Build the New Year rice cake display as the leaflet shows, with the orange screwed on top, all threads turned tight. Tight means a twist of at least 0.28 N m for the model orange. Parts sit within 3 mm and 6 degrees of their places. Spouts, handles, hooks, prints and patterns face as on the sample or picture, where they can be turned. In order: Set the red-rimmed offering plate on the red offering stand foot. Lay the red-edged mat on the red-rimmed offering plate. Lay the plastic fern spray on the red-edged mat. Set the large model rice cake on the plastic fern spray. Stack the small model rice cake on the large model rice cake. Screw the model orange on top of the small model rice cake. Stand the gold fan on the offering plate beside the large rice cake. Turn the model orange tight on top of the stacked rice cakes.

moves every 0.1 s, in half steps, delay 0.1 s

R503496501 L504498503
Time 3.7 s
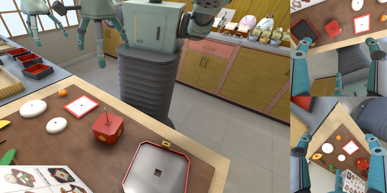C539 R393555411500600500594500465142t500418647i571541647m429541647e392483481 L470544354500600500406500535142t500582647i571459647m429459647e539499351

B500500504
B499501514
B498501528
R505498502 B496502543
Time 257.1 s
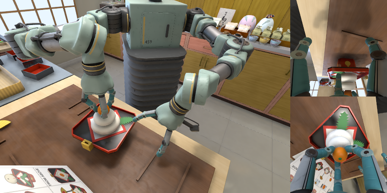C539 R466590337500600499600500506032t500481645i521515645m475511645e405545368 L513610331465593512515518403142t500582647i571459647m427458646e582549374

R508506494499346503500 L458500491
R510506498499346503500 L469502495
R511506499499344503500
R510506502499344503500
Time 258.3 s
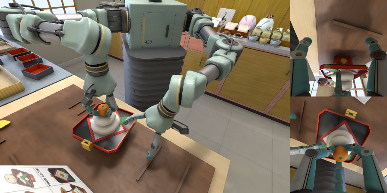C539 R469590336500600499414500551032t500481645i524512645m478514645e406531368 L505610328465593512515518403142t500582647i571459647m429459646e573549373

R501500511501374502500i461476470
R500498509501406502500
R499496507500444500500
R501494506
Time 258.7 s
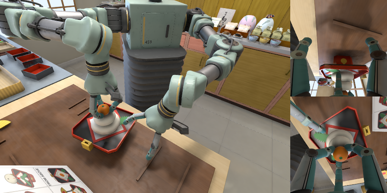C539 R469590337500600499402500481032t500481645i524512646m478514645e406528369 L505610328465593512515518403142t500582647i571459647m429459646e573549373

R500492504
hold
hold
R502492504i459478469m538478472 L502496504
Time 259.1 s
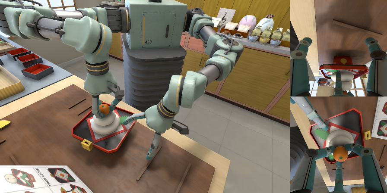C539 R469590337500600500405500470032t500481645i524511646m478514645e406528369 L505610328465593512515519403142t500582647i571459647m429459646e573549373

hold
hold
hold
hold
hold
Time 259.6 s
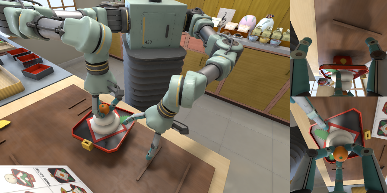C539 R469590337500600499405500470032t500481645i524511646m478515645e406528369 L505610328465593512515519403142t500582647i571459647m429459646e573549373

R502488504
hold
hold
hold
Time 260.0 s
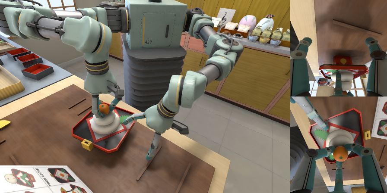C539 R469589337500600500405500470032t500481645i524512646m478515645e406528369 L505610328465593512515519403142t500582647i571459647m429459646e573549373

R503492503t500527484i463480475m534480478 L502502510
R503494503t500512494i483490492m516491493 L504508514
R503496503t500499500i500500501m500500501 L504516514
R502496504t500498500i501501500m499501500 L505520511
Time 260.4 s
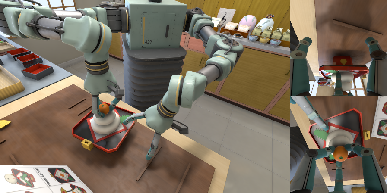C539 R469589337500600500405500470033t500481645i524512646m478515645e406528369 L505611329465593512515519403142t500582647i571459647m429459646e574550373

R499496503498498501500t500498500i502501500m498502500 L503518507
R499496503500496500500t500498499i503502499m498502499 L501516506
R497498503500494500500t500487500i508506500m490505500 L500510504
R497498503500494500500t500475500i515510500m483509501 L500506504
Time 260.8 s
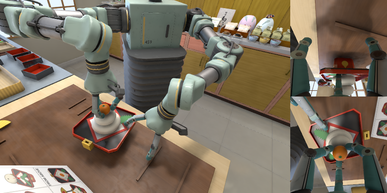C539 R469589337500600499405500469040t500476646i527513646m475516646e406527369 L505614330465593512515518403142t500582647i571459647m429459646e575552373

R497498503501494502500t500470500i520513500m478512501 L502502504
R497498503501494502500t500472500i523514500m476513500
R498498501500492500500t500478501i520513500m478512500 Lm501501501
R498498501500492500500i512508500m487507500 Lm502501501
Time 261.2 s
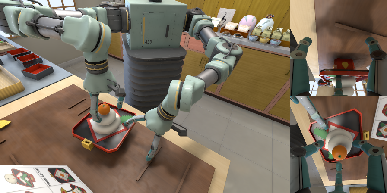C539 R468589338500600499406500466092t500445646i547526647m454528647e405527369 L505615330465593512515519403142t500582647i571459647m428458646e575552374

Rt500494500
R497498503500494500500 Lm503502502
hold
R499498503500496500500
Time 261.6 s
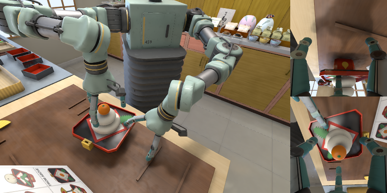C539 R468589337500600499407500462119t500433647i558534647m441535647e405527369 L505615330464593513515519403142t500582647i571459647m428458646e575553374

hold
R501500502 Lm504502502
R501504502
R501508502 Lm504503502
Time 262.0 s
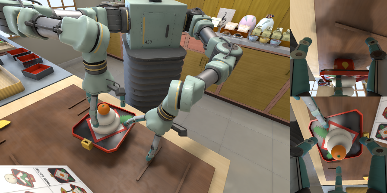C539 R468589337500600499408500461120t500433647i558534647m441535647e405527370 L505615330464593513515519403142t500582647i571459647m428458646e575553374

R501510502 Lm505503502
R502512504
R502512504
R502512504
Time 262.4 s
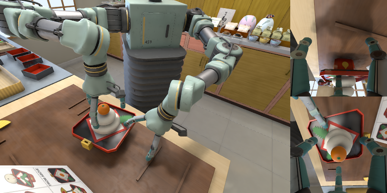C539 R468591337500600500408500461120t500433647i558534647m441535647e405528369 L505615330464593513515519403142t500582647i571459647m428459646e575553374

R501514502
R501516502 Lm505503502
R501520502
R501520502
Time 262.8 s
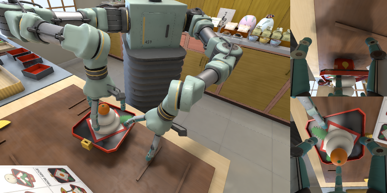C539 R468594337500600499408500461120t500433647i558534647m441535647e405530369 L505615330464593513515519403142t500582647i571459647m428459646e575553374

R501522502 Lm505503502
R501520502
R502522504
R503520503
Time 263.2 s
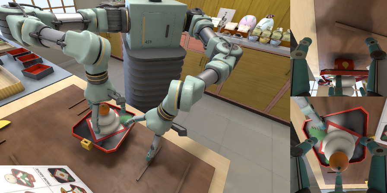C539 R467598337500600500408500461120t500433647i558534647m441535647e405532369 L505615330464593513515519403142t500582647i571459647m429459647e575553374

R503520503 Lm505503501
R503520501
R501518502
R501514502
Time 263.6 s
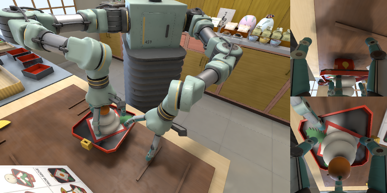C539 R468602337500600500408500461120t500433647i558534647m441535647e405534369 L505615330464593513515519403142t500582647i571459647m429459646e575553374

R501508502 Lm504502502
R501506502
R501504502
Lm504502502
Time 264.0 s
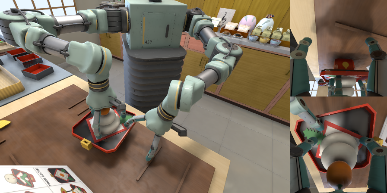C539 R468604337500600500408500461120t500433647i558534647m441535647e405535368 L505615330464593513515519403142t500582647i571459647m430460646e575553374

hold
hold
Lm503502502
hold
hold
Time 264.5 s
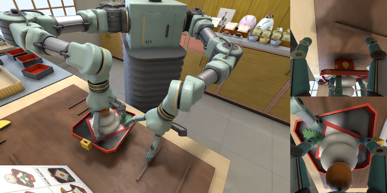C539 R468605337500600499408500461120t500433647i558534647m441535647e405535368 L505615330464593513515519403142t500582647i571459647m430459647e575553374

Lm503502502
R501500502
hold
hold
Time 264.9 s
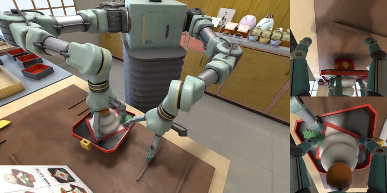C539 R468605337500600499408500461120t500433647i558534647m441535647e405535368 L505615330464593513515519403142t500582647i571459647m429459647e575553374

Lm504501501
hold
R502498504
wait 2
Rt500506500i497498499m503498499
hold
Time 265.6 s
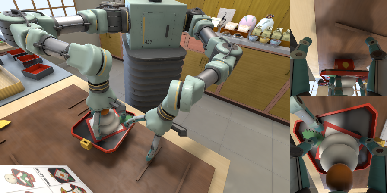C539 R467605337500600499408500461119t500433647i558534647m441534647e405536368 L505615330464593513515519403142t500582647i571459647m429459647e575553374

Ri497498500m503498500
Ri495497500m504497500
Rm504497500 Lm503502502
Rt500501500i496498500m504498500
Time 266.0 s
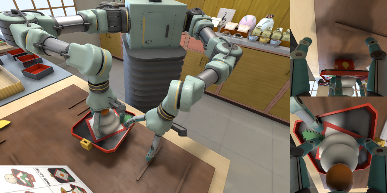C539 R467605337500600500408500461108t500438647i553531647m446531647e405536368 L505615330464593513515519403142t500582647i571459647m429459647e575553374

Rt500502500i495498500m504498500
Rt500503500i499500500m505497500 Lm504503501
Rt500503500m501500500
Rt500503500m500501500
Rt500503500m500501500
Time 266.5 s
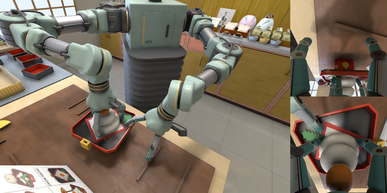C539 R467605337500600500408500461103t500441646i552530646m448530646e405536368 L505615330464593513515519403142t500582647i571459647m429459647e575553374

Rt500503500
Rt500499500i498499500m502498500
Rt500506500i489494500m511493500
Rt500512500i481489499m519489499
Rt500516499i477487498m523487498
hold
Lm503502502
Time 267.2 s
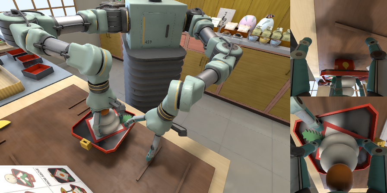C539 R467605337500600500408500461099t500444647i550529646m450528646e405536368 L505615330465593513515519403142t500582647i571459647m429459646e575552374

hold
Rm522489498
hold
Lm504502502
hold
R501496502
hold
R501494502
R501492502
hold
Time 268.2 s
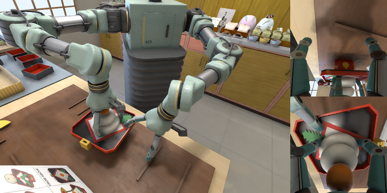C539 R467605337500600500408500461098t500444647i550529646m450528646e405536368 L505615330464593513515519403142t500582647i571459647m429459647e575552374

hold
hold
L501496506m504502501
L499494507
L500494504
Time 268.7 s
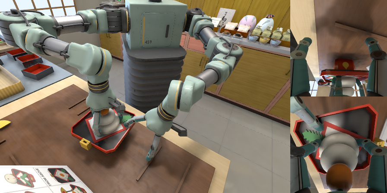C539 R467605337500600500408500461098t500444647i550528646m450528646e405535369 L505615330464593513515519403142t500582647i571459647m429459647e575552374

L499498498
L499500494
L498500490m502501501
L498498490
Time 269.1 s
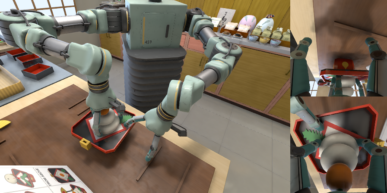C539 R467605337500600500408500461098t500444647i550528646m450528646e405535369 L505615329465593513515519403142t500582647i571459647m431459647e574552373

L498498490
L498498490m501502501
L498498490
L498498490
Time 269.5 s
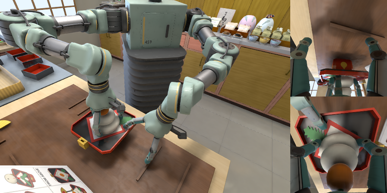C539 R467605337500600500408500461098t500444647i550528646m450528646e405535369 L504615327465593513515519403142t500582647i571459647m430458647e571552373

L498498492m501503501
L499498494m500503501
L500498496
hold
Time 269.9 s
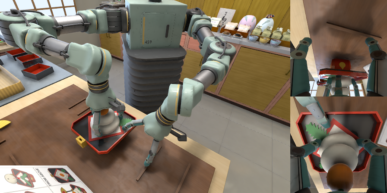C539 R467605337500600500408500461098t500444647i550528646m450528646e405535369 L504615325465593513514519403142t500582647i571459647m429459647e568552373

hold
hold
hold
R503496503 L502496510m501502500
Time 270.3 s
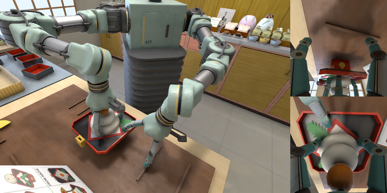C539 R467605337500600500408500461098t500444647i550528646m450528646e405535369 L503615324465593513515519403142t500582647i571459647m429459647e568552373

L504496514
L507496519
R502496504 L507498521
Ri477489498 L507498521
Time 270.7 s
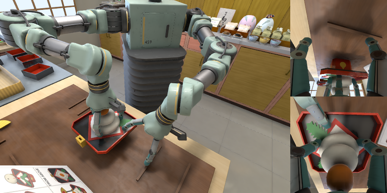C539 R468605337500600500408500461098t500444647i550528646m450528646e405535368 L504614326465593512515519403142t500582647i571459647m429461647e569552373

L506498522m501499500
L503498521
L503498516
L503498512m501498501
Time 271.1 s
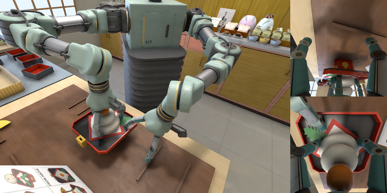C539 R468605337500600500408500461098t500444647i550529646m450528646e405535368 L504615329465593512515518403142t500582647i571459647m429461646e573552373

L502498508
hold
Lm502498500
hold
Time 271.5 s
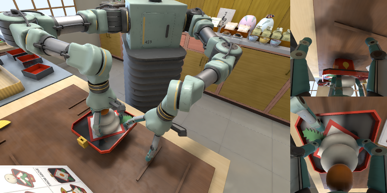C539 R467605337500600500408500461098t500444647i550529646m450528646e405535368 L505615329465593512515519403142t500582647i571459647m429459647e574552373

hold
hold
L502498508
L501498513m501500500
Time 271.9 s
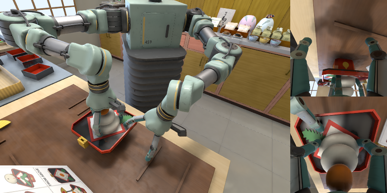C539 R467605337500600500408500461098t500444647i550529646m450528646e405535368 L504615330465593512515519403142t500582647i571459647m429458647e574552374

L502498519
L503498521
L503498521
L500498520
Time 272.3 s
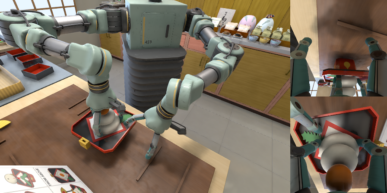C539 R467605337500600500408500461098t500444647i550529646m450528646e405535368 L505615332465593512515519403142t500582647i571459647m429460646e576552374

hold
hold
hold
hold
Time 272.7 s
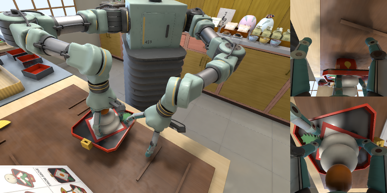C539 R467605337500600500408500461098t500444647i550529646m449528646e405536369 L504615333465593512515519403142t500582647i571459647m429460647e577553374

Lm501498500
Lm501498501
Lm501498501
hold
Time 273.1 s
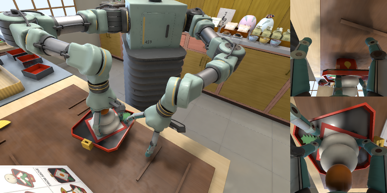C539 R467605337500600500408500461098t500444647i550529646m449528646e405536369 L504615333465593512515519403142t500582647i571459647m429459647e577553374

hold
Lm501499500
hold
hold
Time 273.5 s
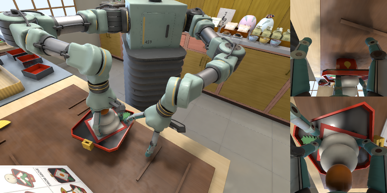C539 R467605337500600500408500461098t500444647i550529646m449528646e405536369 L504615333465593513515519403142t500582647i571459647m429458647e577553374

L501496497
L501496493
L500496487m500501500
L500498485
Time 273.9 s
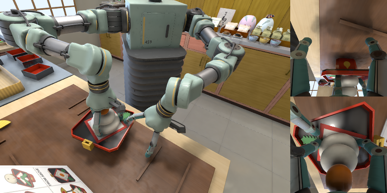C539 R467605337500600500408500461098t500444647i550529646m449528646e405536368 L504615332465593513515519403142t500582647i571459647m429457647e577552374

L500498485m500502500
L500498487m500502500
L501498488m500503500
L500498491
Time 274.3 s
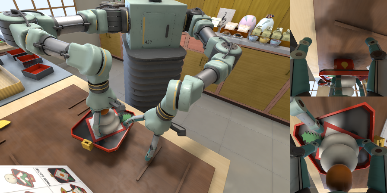C539 R467605337500600499408500461098t500444647i550529646m450528646e405535368 L504615330465593513515519403142t500582647i571459647m429458646e574552373

hold
Rt500515499i478489498m523490498
hold
Lm500502501
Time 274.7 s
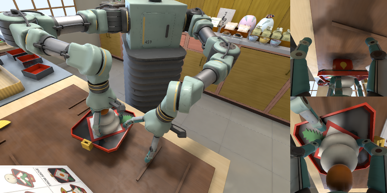C539 R467605337500600499408500461098t500444647i550529646m450528646e405535368 L504615328465593513514519403142t500582647i571459647m429459646e572552373

hold
hold
L500498500m501502501
L501498497
